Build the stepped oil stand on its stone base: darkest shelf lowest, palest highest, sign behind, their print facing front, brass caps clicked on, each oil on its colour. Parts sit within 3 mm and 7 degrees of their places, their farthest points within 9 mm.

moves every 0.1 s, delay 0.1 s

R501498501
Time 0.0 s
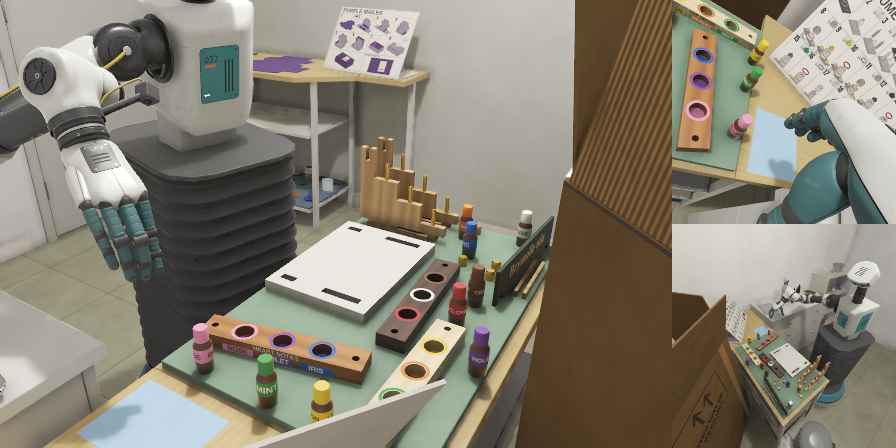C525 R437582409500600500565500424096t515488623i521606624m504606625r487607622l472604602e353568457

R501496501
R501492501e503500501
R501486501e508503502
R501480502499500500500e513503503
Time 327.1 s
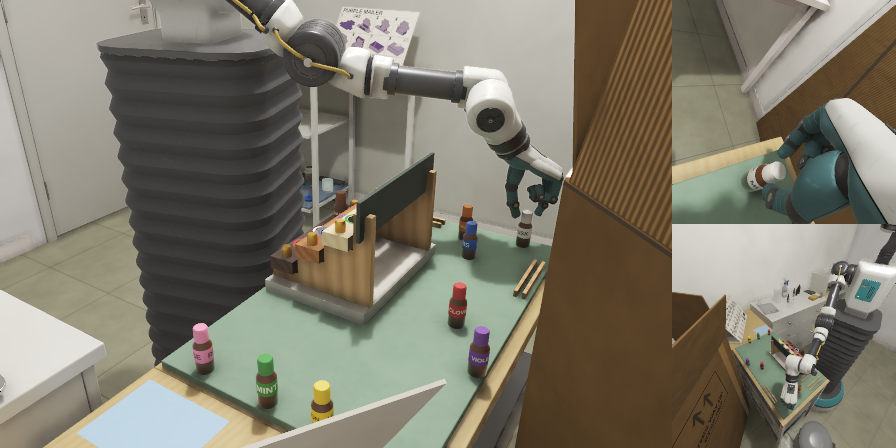C525 R589605484500600500598500518015t515526624i515568625m506543574r490540566l478540559e493537503

R499501501t500504500i500496500
Rt500504500i500496500
Ri500496500
Rt500501500
Rt500503499i500496499m500500499
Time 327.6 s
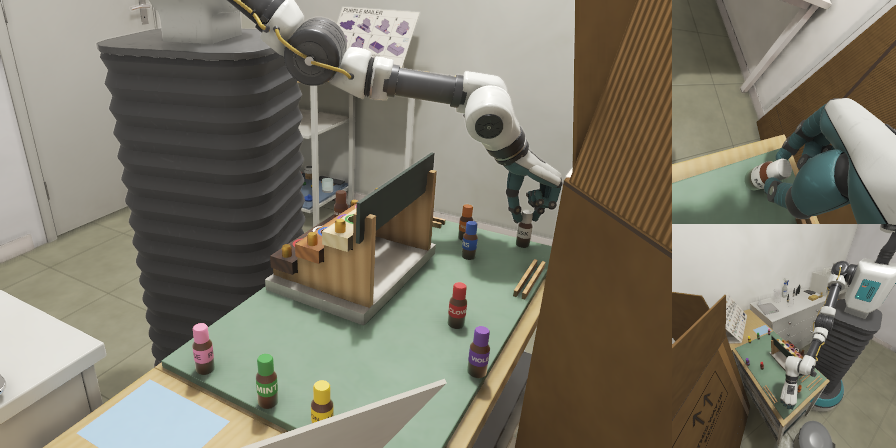C525 R589607484500600500598500518007t515531624i516563625m506543574r490540566l478540559e494536503

Rt500508498i501492498m500500497r500500498l501500498
Rt501511496i502489496r500500497
R499492501t501511497m500500497l501501497
R499480501500499500500t501512497i502489497m500500497r500500497
R497464501500497500500m500500497r500500497l500500498
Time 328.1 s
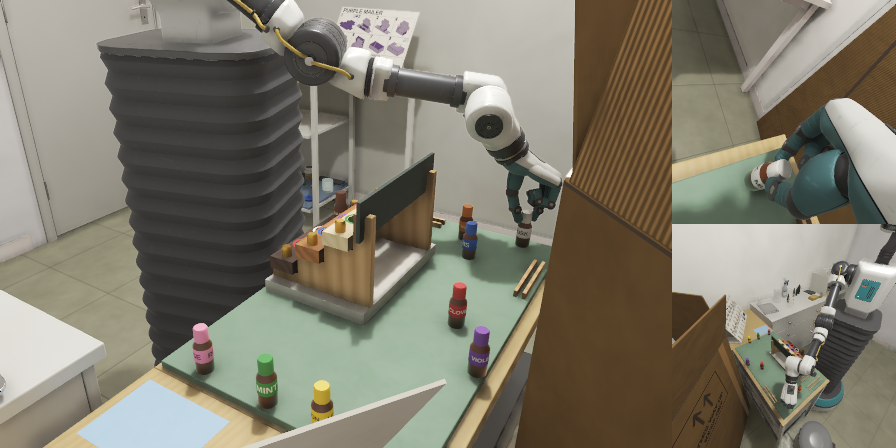C525 R589606484500600500598500518005t515532624i516561625m506544572r490540563l479540557e493537503

R493451499500495500500m500500497l500500498
R487444497500494500500t501511497m500500497r500500497l500500498
R482441495500494500500
R475443494500493500500i501489496m500500497r500501497l500501498
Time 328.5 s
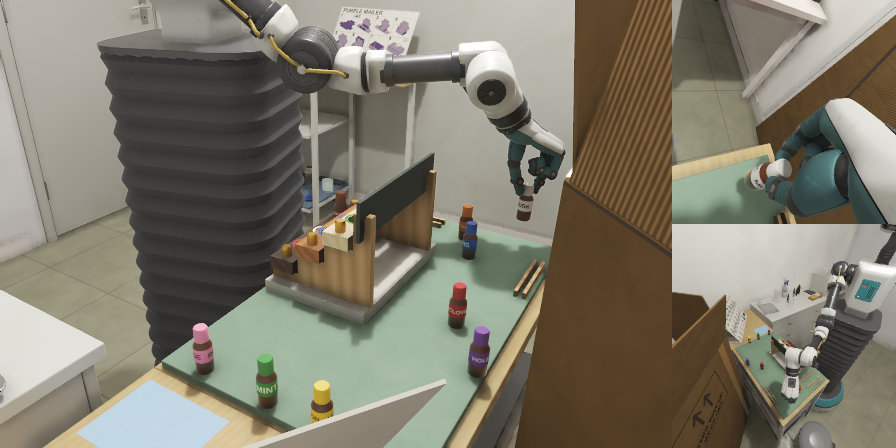C525 R587590484501600500597499523005t515533624i516561626m506544568r490540560l479540554e490540504

R469446493500493501500
R462450491500493501500m500500497r500501498l500501498
R457455491500492501500
R452461490500491501500
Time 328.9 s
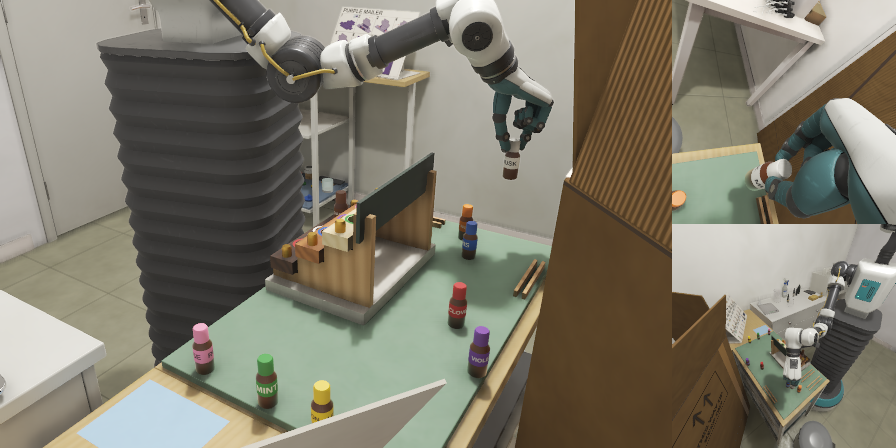C525 R576569481501600500595499532005t515532624i516561625m506544565r490541558l478541552e485544503

R448467491500490501500m500501499r499501499l500500499
R444474491500488501500
R442481491500487501500
R440489491500486501500
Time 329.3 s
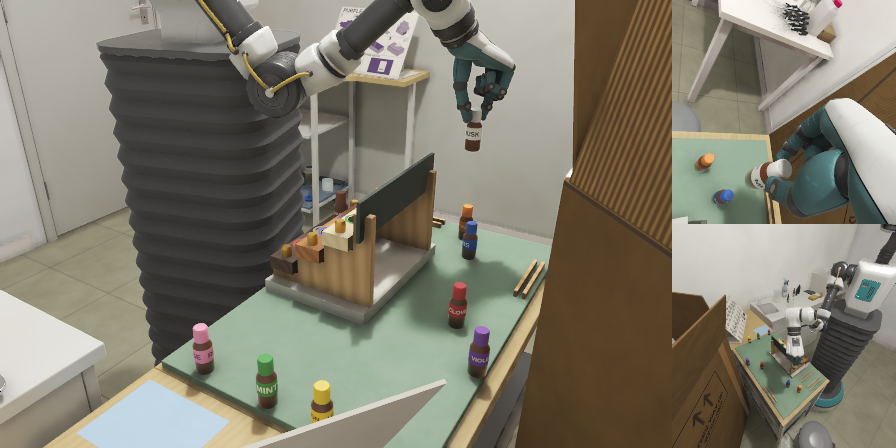C525 R556556477501600499590499544005t515532624i516561625m506545563r490542556l478542551e477550496

R439497492501485501500
R438504493501484501500
R438511494501483501500
R441518495501482501500
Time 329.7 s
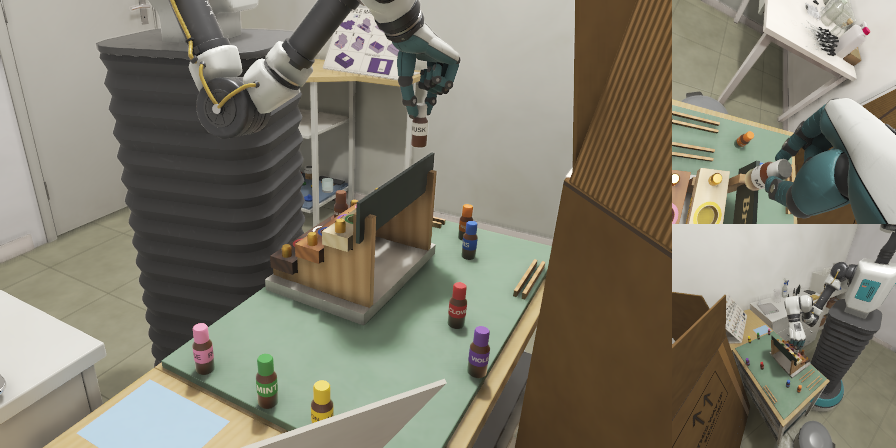C525 R533555473501600499580500560006t515532624i516561625m506545563r490542556l478542551e457555478

R443525496501481501500
R448531497501481501500
R452537498501480500500
R461543499501480500500
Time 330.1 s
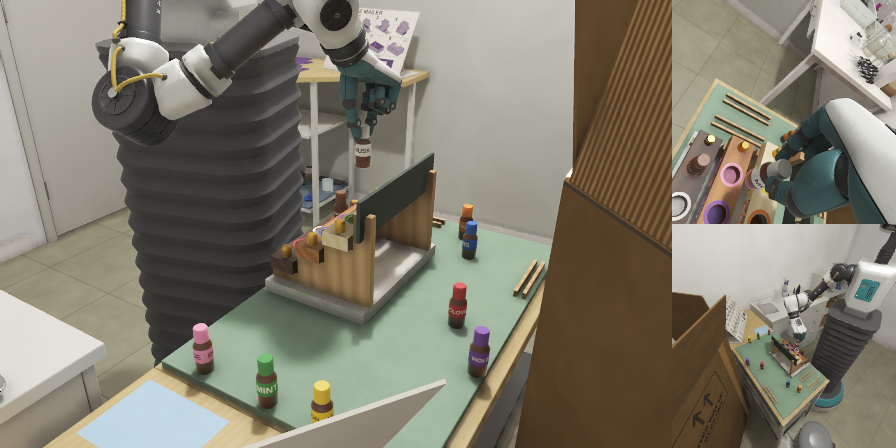C525 R510564471500600499562501578006t515532624i516561625m506545563r490542556l478542551e426547456

R469547499501481500500
R479546499500483501500
R489538499500487501500
R497525500500492500500
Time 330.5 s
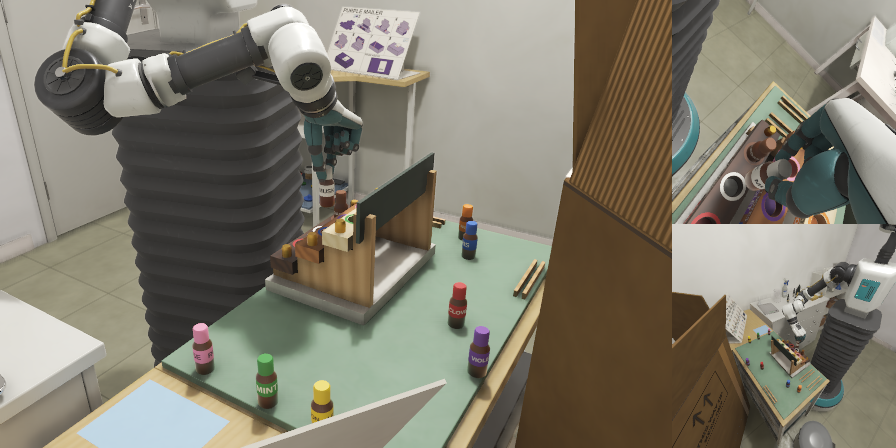C525 R497582471500600500541500591006t515532624i516561625m506545563r490542556l478542551e412543455

R500511500500496500500
R500502501
hold
hold
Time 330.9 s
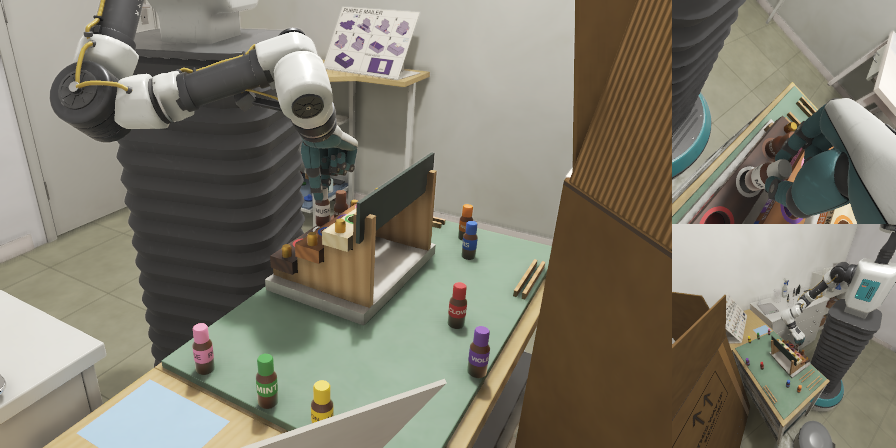C525 R496588470500600500533500594006t515532624i516561625m506545563r490542556l478542551e414548460

hold
hold
R502499501
hold
hold
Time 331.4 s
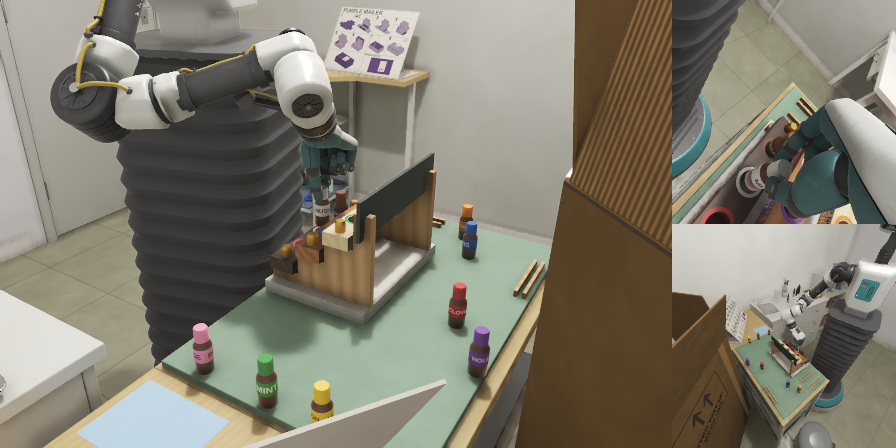C525 R496588470500600500533500594006t515532624i516561625m506545563r490542556l478542551e414548460

hold
R501502501
R501506501
R501508501
R501508501
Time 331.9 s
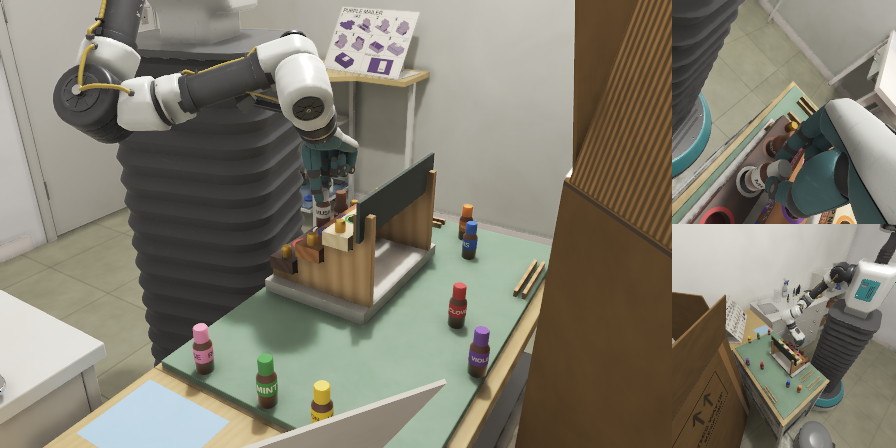C525 R496590470500600500533500594006t515532624i516561625m506545563r490542556l478542551e414549461

R501508501
R501508501
R500508501
R500507501
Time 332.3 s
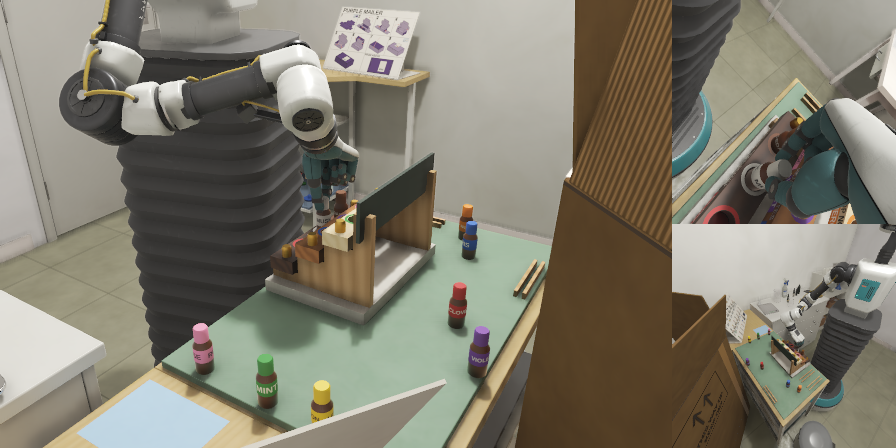C525 R497593470500600500534500594006t515532624i516561625m506545563r490542556l478542551e415551464

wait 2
R501499501
hold
Rt502511497r500501499
Rt501506499i501495499r500501500
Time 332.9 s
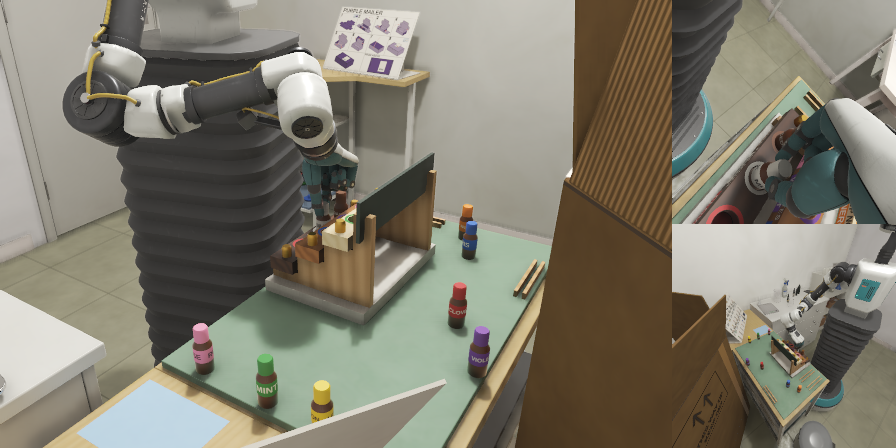C525 R496595470500600500533500594006t515532624i516561625m506545563r490542556l478542551e415552465

Rt499500500i500500501r500499500
Rt500498500i500502500r500499500
Rt500496500i500504500
Rt500494500i499506499m500500502r500499502l500499501
Rm500500504r500499504l501497503
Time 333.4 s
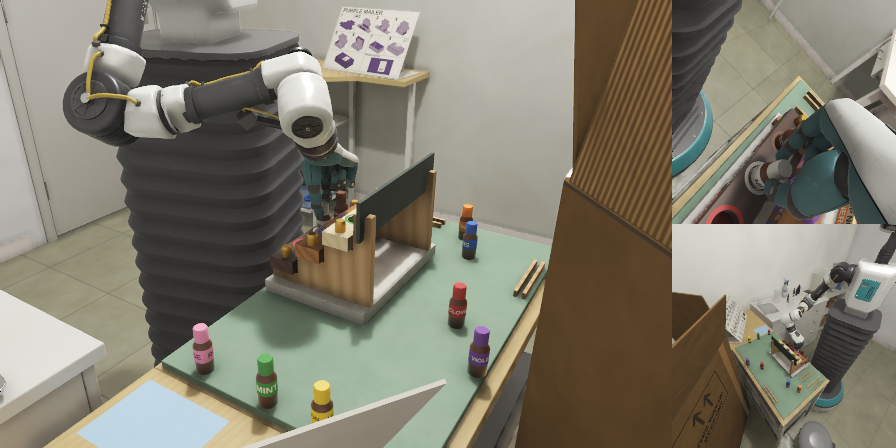C525 R496596470500600500533500594010t515529624i516564626m506545563r490541556l478542551e415552465

Rm500499504l501498505
Ri500501500m500499507r500500506
R501492501m500500504r500500505
R501481501500502500500i500499500m500501504r500500504l500500502
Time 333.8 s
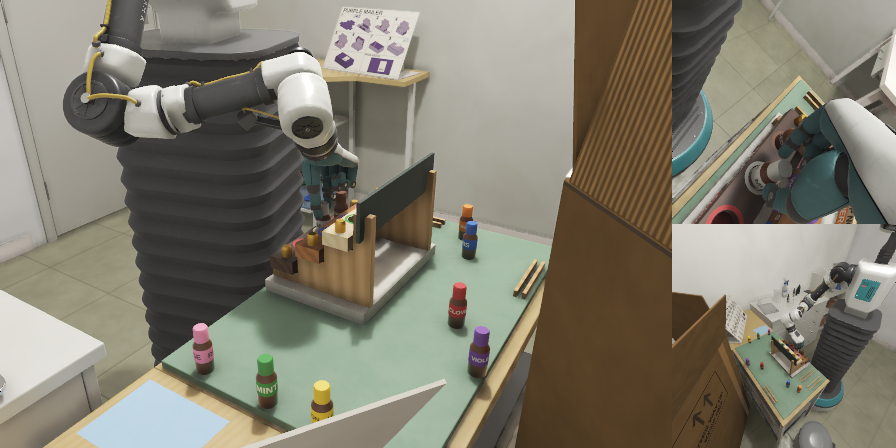C525 R496596470500600500533500594016t515525624i515569625m506544568r490540561l478539555e415552465

R503466497500506500500m500500502
R507454492500512500500m500500502r500500502l500500502
R515450485500515500500m500500502
R524453477500516500500m500500502l501500502
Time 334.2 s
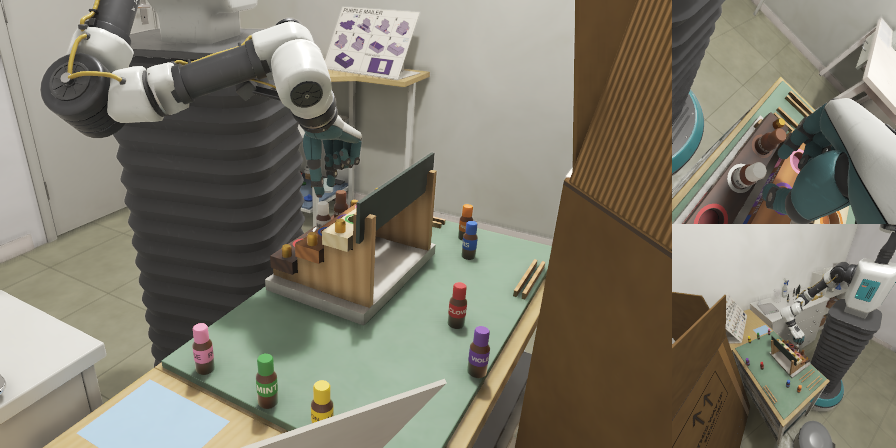C525 R498582468500600500543500590016t515525625i515569625m507544572r490540565l478539558e413544456

R533461470500515500500
R539469465500514500500
R543478462500512500500
R544487461500511500500
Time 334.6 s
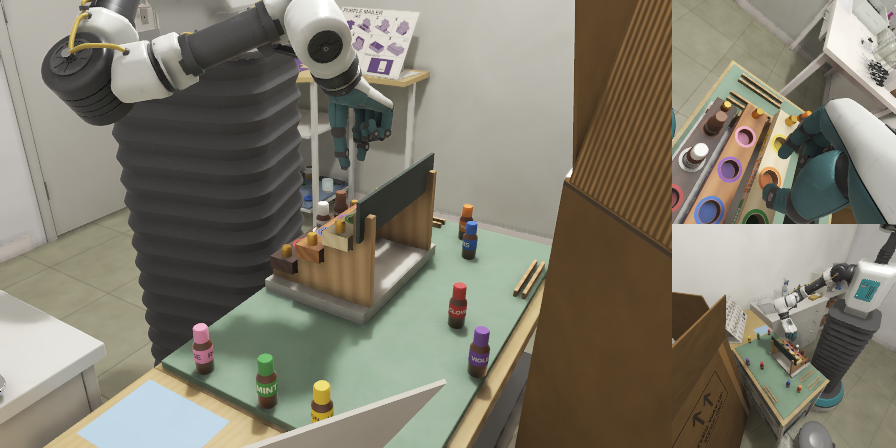C525 R511568456500600500560500580016t515525625i515568625m507544573r490540566l479539559e420536445

R545496461500510500500
R545503461499510500500
R543512462499510500500
R541521463499511500500
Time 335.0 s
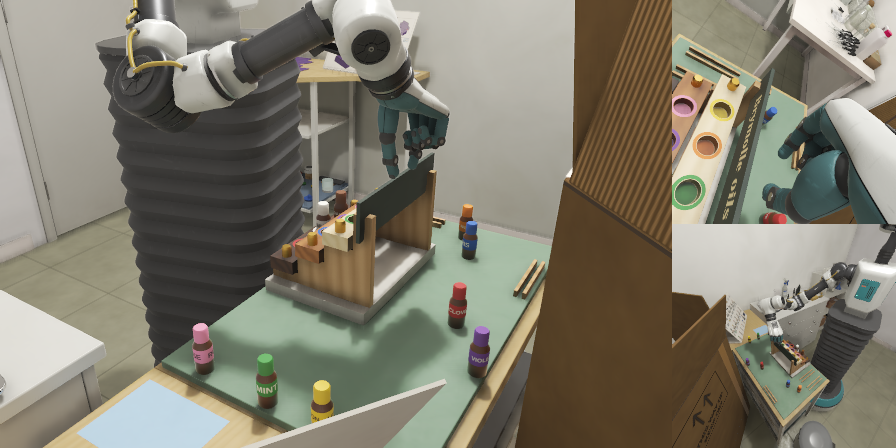C525 R526566442500600501570499572016t515525625i515568625m507544574r490540566l479539559e441541450

R536531467499512500500
R532540471498512500500
R525547476498513500500
R517551483498514499500
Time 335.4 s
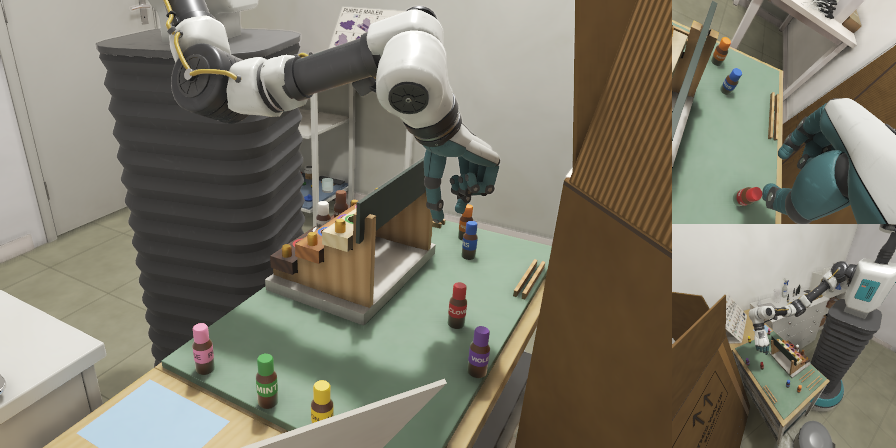C525 R542580427499600501581500559016t515525625i515568625m507544574r490540566l479539559e459540455

R510549489499513499500
R504540495498511499500
R501525498498507500500
R499512501
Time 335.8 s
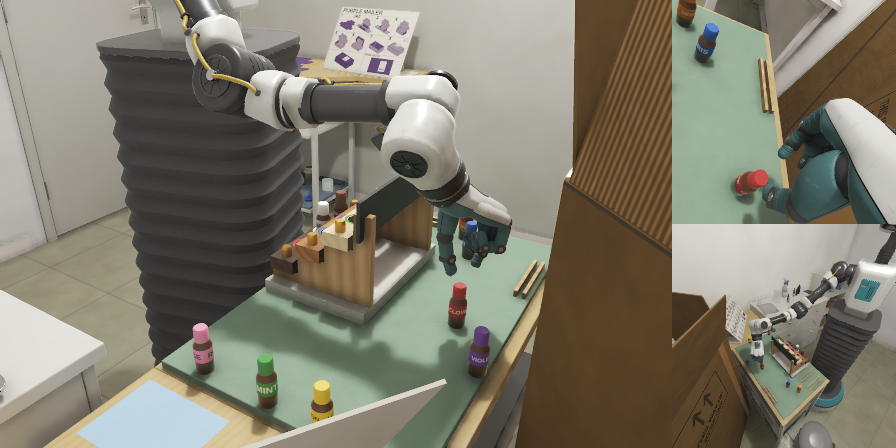C525 R546597422500600500590500545016t515525625i515568625m507544574r490540566l479539559e466540459

hold
R499499501
hold
R498500501
R498505501500501499500
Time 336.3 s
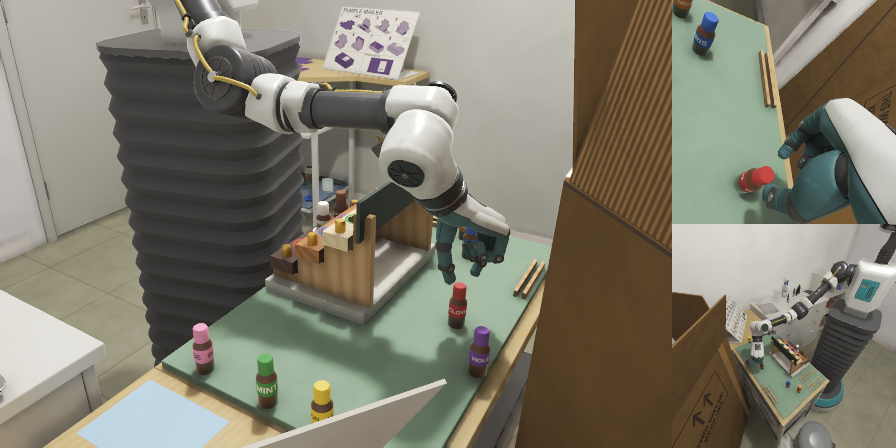C525 R546599422500600500590500543016t515525625i515568625m507544574r490540566l479539559e466541460

R497511501
R498515502
R499514502t500506500i500496500
R500509502
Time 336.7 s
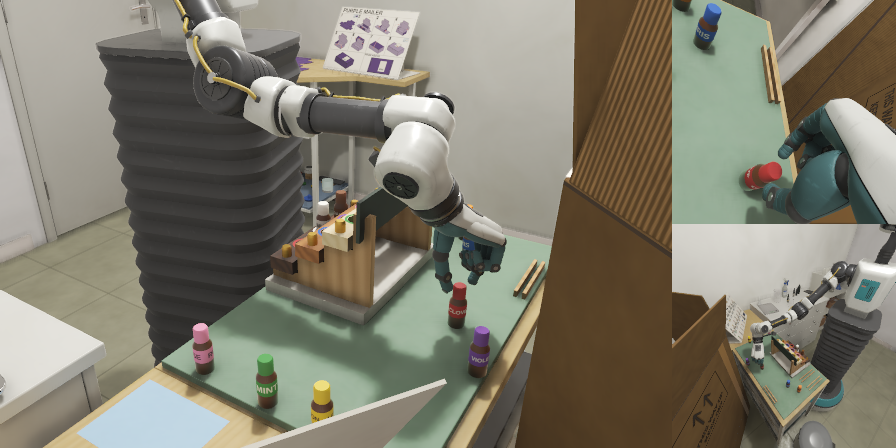C525 R546603422500600500590500543016t515525625i515568625m507544574r490540566l479539559e466541461

R499505501i500495500
Rt500505500i500495500
Rt500505500i500495500
Ri500497500
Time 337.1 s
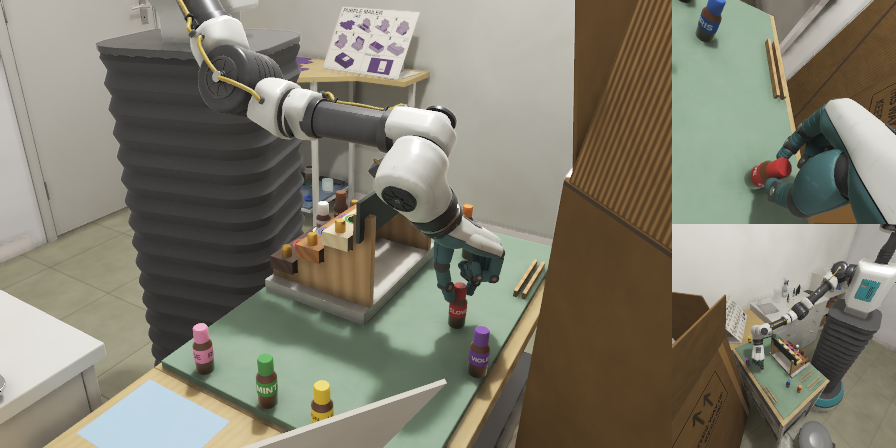C525 R546607422500600500590500543008t515531625i515564625m507544574r490540566l479539559e467541461

Rt501503499i501496499
Rt501507497i501492497m500500498r500500498l500500498
Rt501511496i502488496m500500497r500500497
R500498502l501500497
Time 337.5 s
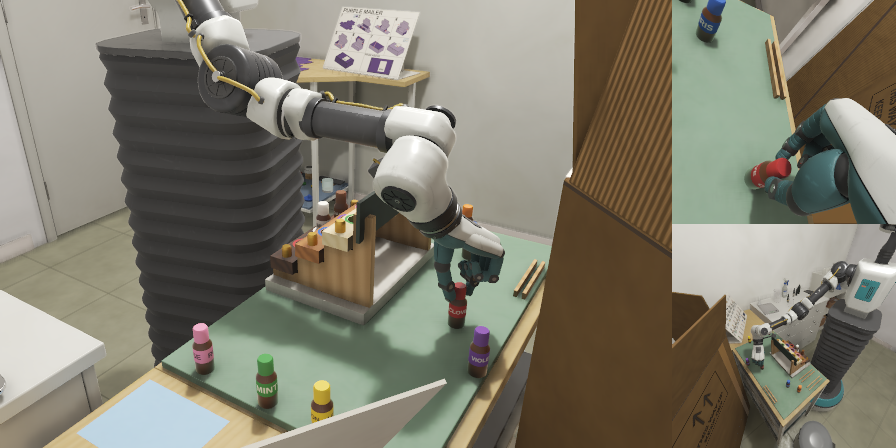C525 R546607422500600500590500543006t515532625i515562625m507544573r490540566l479539559e467541461

R500498502t501512497m500500497r500500497
R500496502500499500500m500500497r500500497l501501498
R499487501500498500500m500500497l500500498
R498474501500496500500m500500497r500500497l500500498
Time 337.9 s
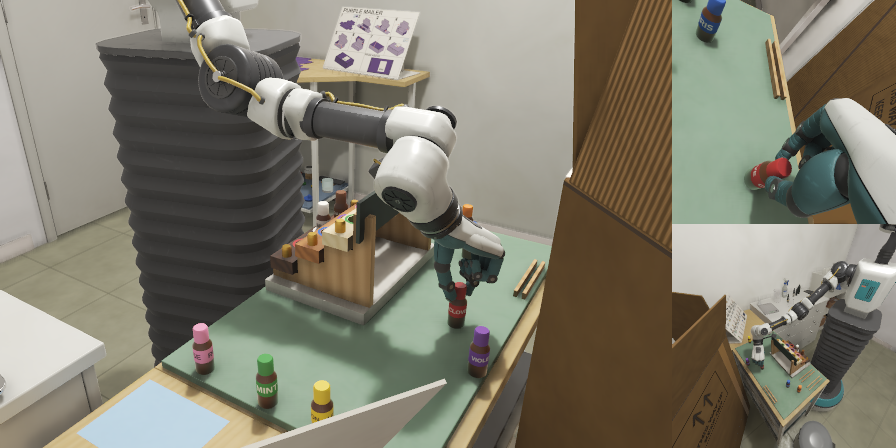C525 R546607422500600500590500543005t515533624i515562625m507544570r490540562l479539556e468541461

R496459502500491500500m500500497l500500498
R494448503500487500500
R491442505500484500500m500500497r500501497l500501498
R487441507500482500500
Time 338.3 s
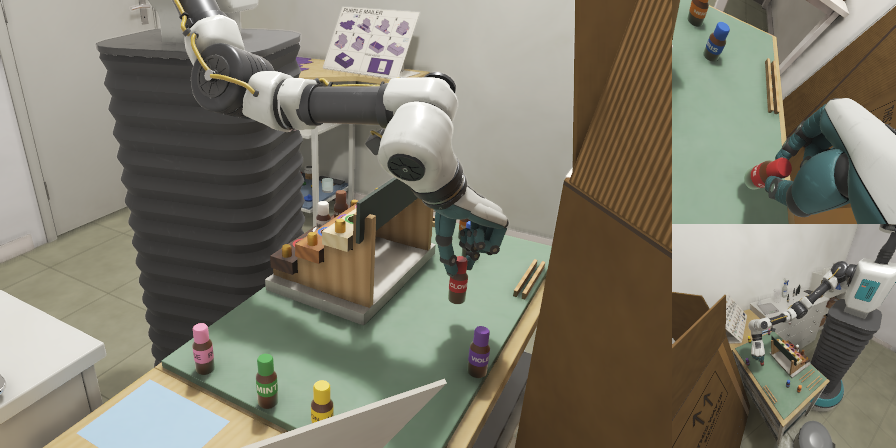C525 R545594422500600500585500552005t515533624i515562625m507544566r490540559l479540553e465540458

R482442510500481500500
R477444512500480501500m500501498r500501499l500501499
R471448515501480501500
R466452517501479501500
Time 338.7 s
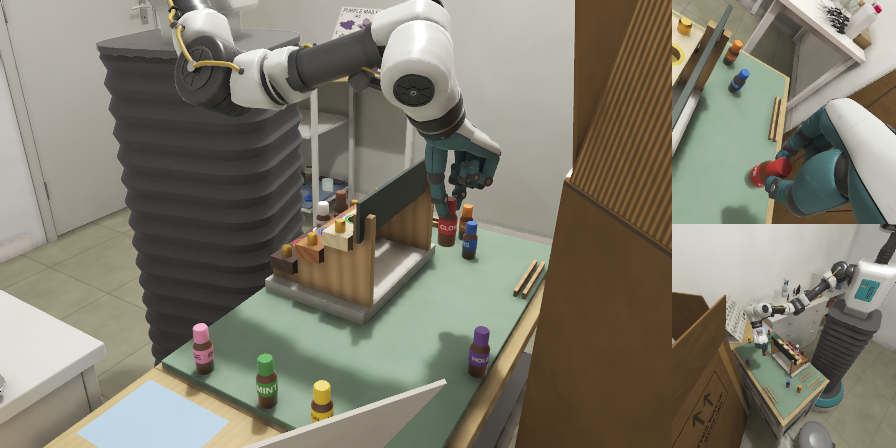C525 R539572426501600499570500571005t515533624i515562625m507544564r490541557l478541552e461537453

R461459521501479500500r499501499
R456466524500479500500
R453476528501480501500
R450486530501481501500
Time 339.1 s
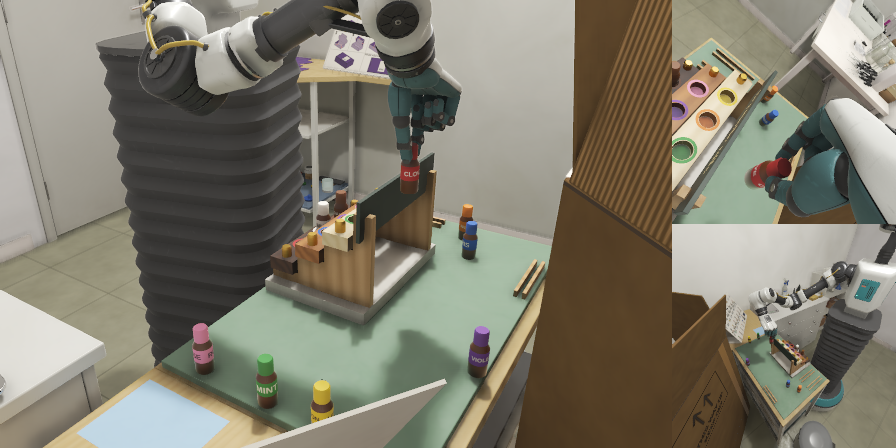C525 R525556433501600499548500588005t515533624i515562625m507545563r490542556l478541551e449533445

R450499532501482501500
R452511532501484500500
R456522531501486500500
R461532530501488501500
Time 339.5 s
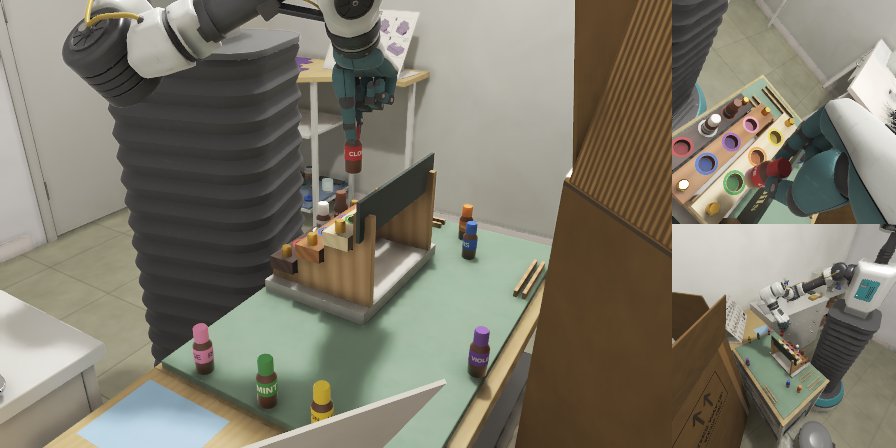C525 R506555444501600499525501597005t515533624i515562625m507545563r490542556l478541551e429527437

R468540526501490501500
R474546523501493500500
R481549517501495500500
R487549513500497500500
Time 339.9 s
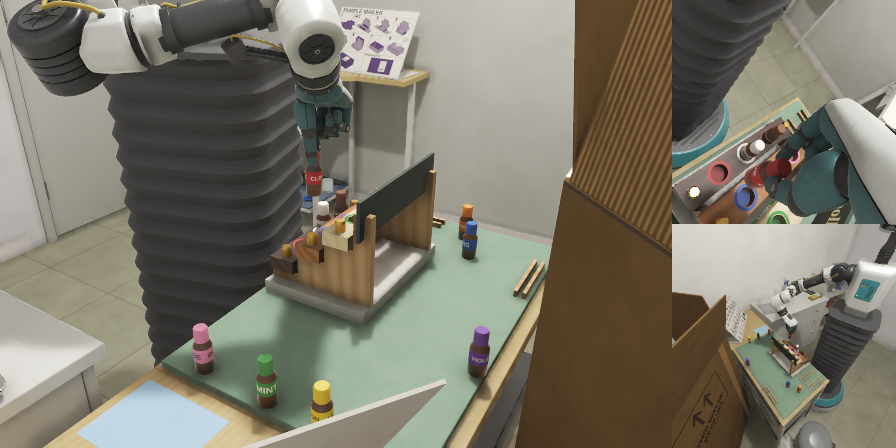C525 R493570455500600499512501599005t515533624i515562625m507545563r490542556l478541551e415525438

R493542508500498500500
R497531505
R499516502
R500505501
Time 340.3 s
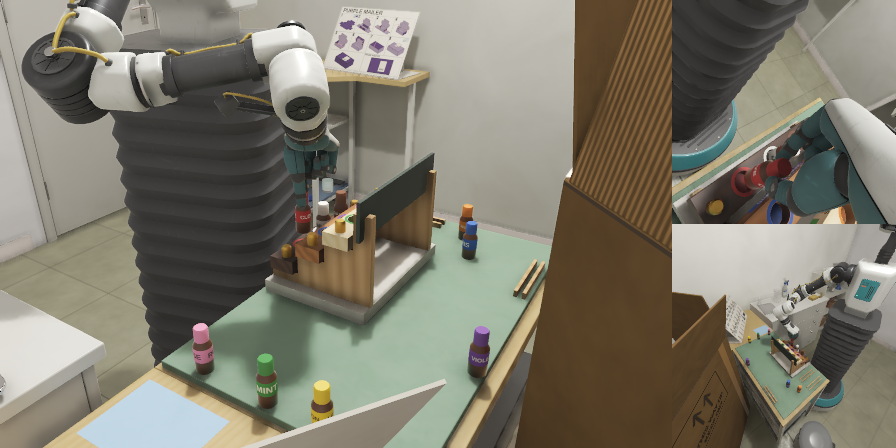C525 R489587458501600500508500600005t515533624i515562625m507545563r490542556l478541551e413537448

hold
hold
R501502501
R502506501
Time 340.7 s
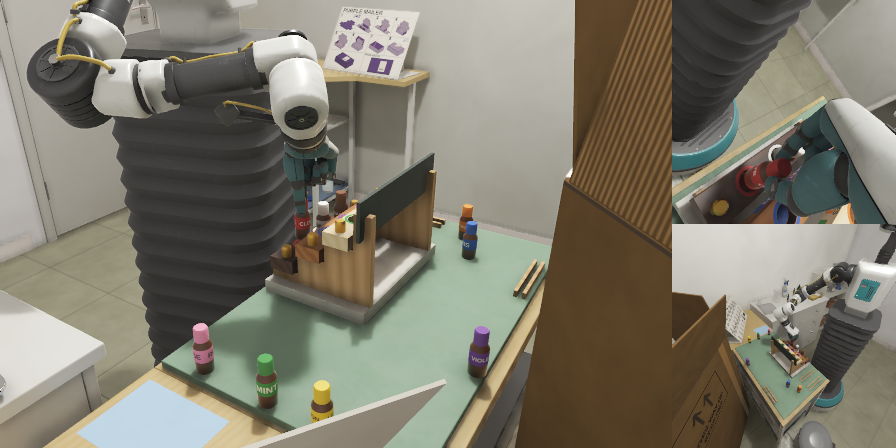C525 R489589458500600500508500600005t515533624i515562625m507545563r490542556l478541551e413538449

R502508501
R501508501
R500508501
R500508501
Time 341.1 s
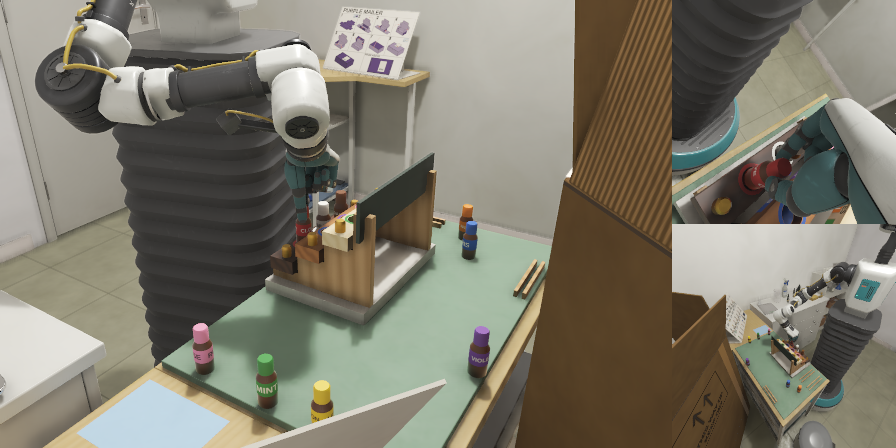C525 R489592458501600500508500600005t515533624i515562625m507545563r490542556l478541551e414541452

R500508501
R501507501
R501504501
hold
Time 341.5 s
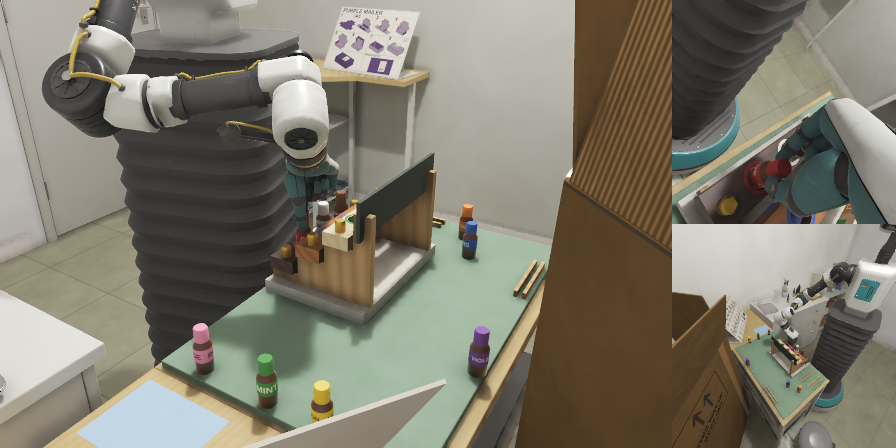C525 R489596458501600500508500600005t515533624i515562625m507545563r490542556l478541551e414544454

hold
Rt501509498i501492498
Rt500503499i500497499
Rt500499500i500501500
Rt500497500i500503500
Rt500495500i500505500
Rt500493500i500506500m500499505r500500503l500499502
Rt500495500i500504500m500499506r500499504l501498505
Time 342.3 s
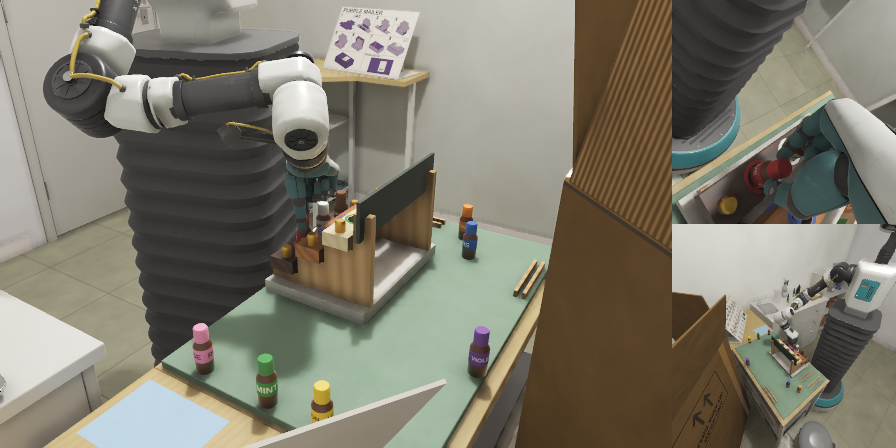C525 R489596458501600500508500600011t515529625i515566625m507545563r490542556l478541551e415544455

Ri500501500m499500507r500498507l500499504
R501497501m499500506
R500488500m499500505r500500504l500500502
R498479496m500499504r500500502
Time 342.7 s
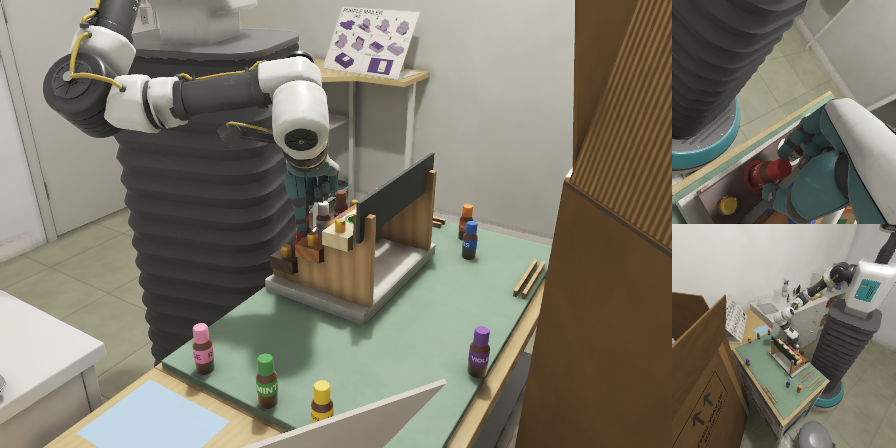C525 R489595458500600500508500600016t515525625i515569625m506544571r490540563l478540556e415544455

R491477482m500500502r500500502
R483481466m500500502r500500502l501500502
R477488454m500500501
R475494450
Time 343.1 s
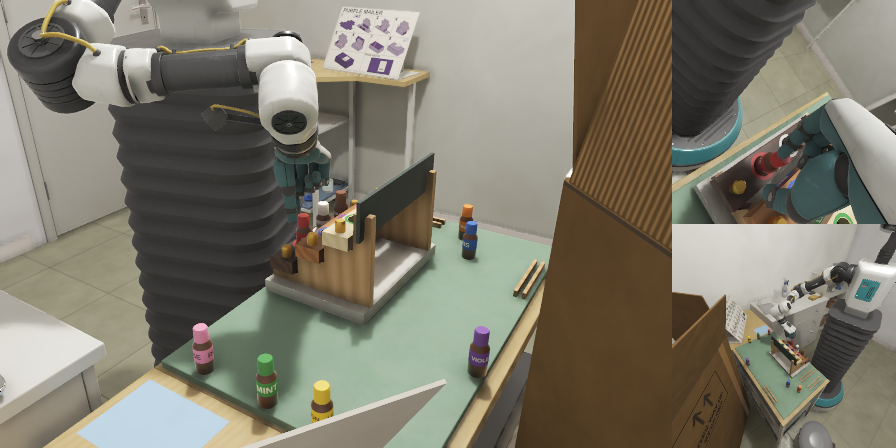C525 R484588449500600500508500600016t515525625i515568625m506543574r490540565l478540558e410531444

R475499450l500500501
R475500450
R475502450
R475504450
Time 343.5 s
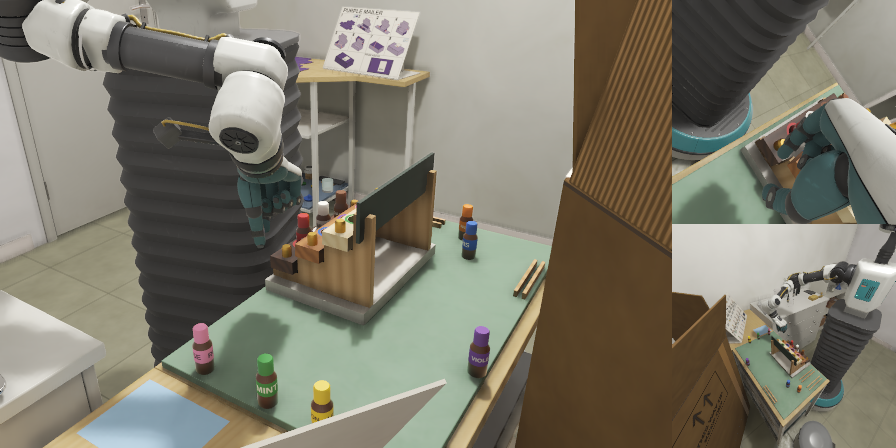C525 R474588429501600500508500600016t515525625i515568625m506543574r490541566l478540559e407513434

R475507450
R475510450
R476513453
R478517458
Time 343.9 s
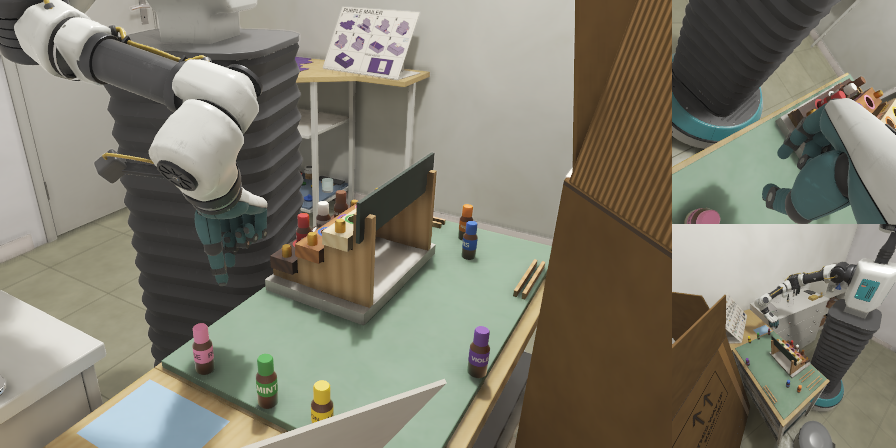C525 R464591409501600500509499600016t515525625i515568625m506543574r490541566l478540559e410513434

R484519471499499501500
R491518484
R497511494
R499504499
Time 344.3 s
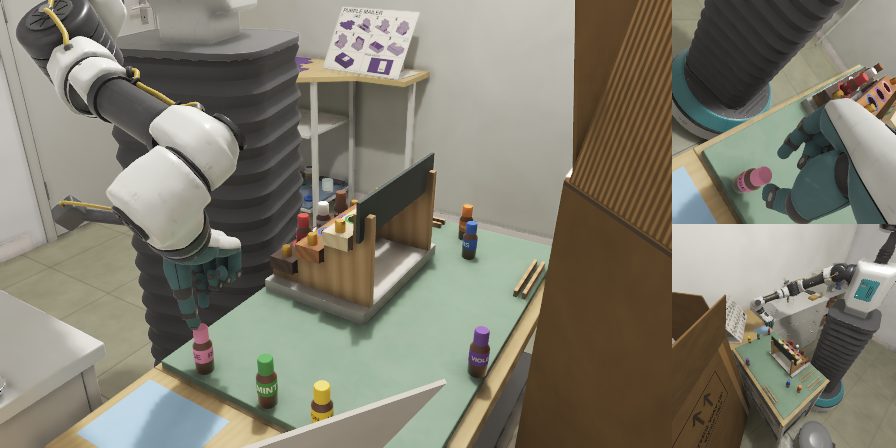C525 R458599398501600501508499600016t515525625i515568625m506543574r490541566l478540559e419524436

hold
hold
hold
hold
hold
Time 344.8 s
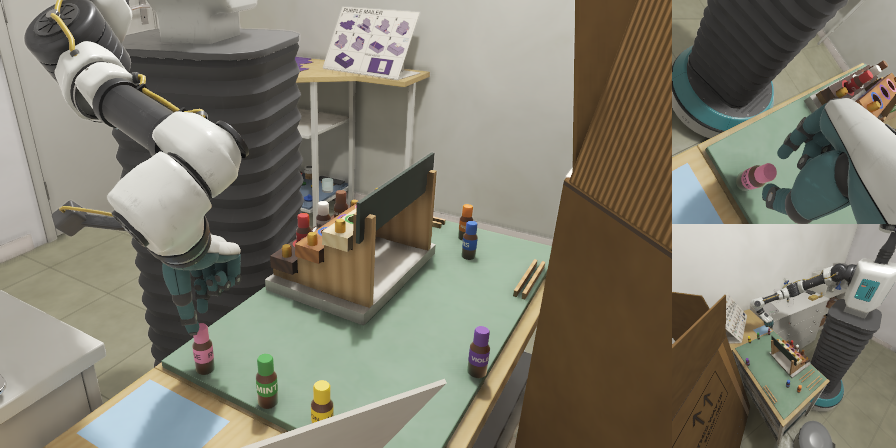C525 R458599398500600500508500600016t515525625i515568625m506543574r490541566l478540559e421525437

R500497503
hold
hold
hold
R500504503
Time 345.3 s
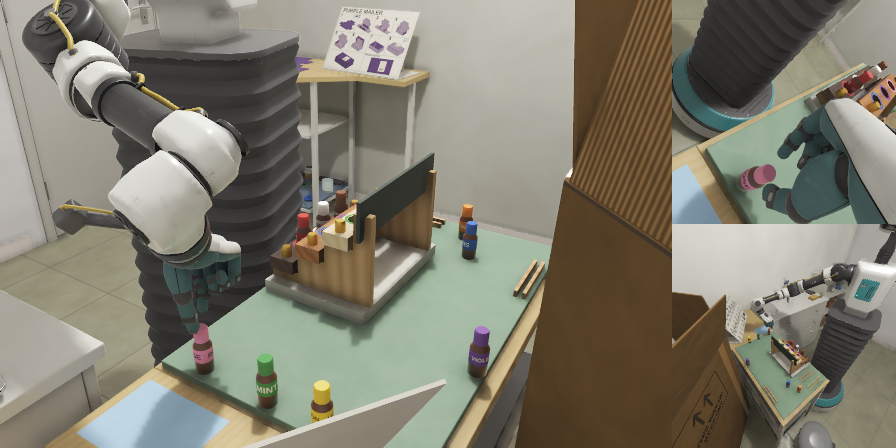C525 R458599398500600500508500600016t515525625i515568625m506543574r490541566l478540559e421525437

R500510503
R500514503
R500513502t500506500i500495500
R500510502
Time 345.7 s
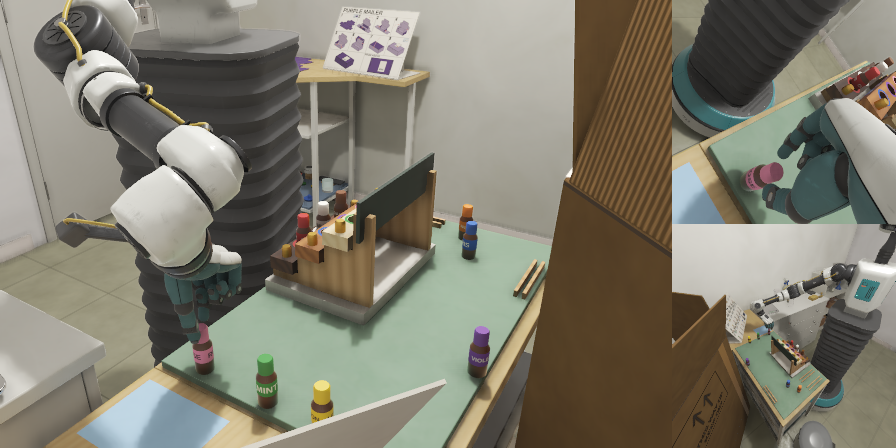C525 R458604398500600500508500600016t515525625i515568625m506543574r490541566l478540559e423527438

R500506502i500495500
Rt500505500i500495500
R500499502500500500500t500505500i500495500
Rt500501500i500499500
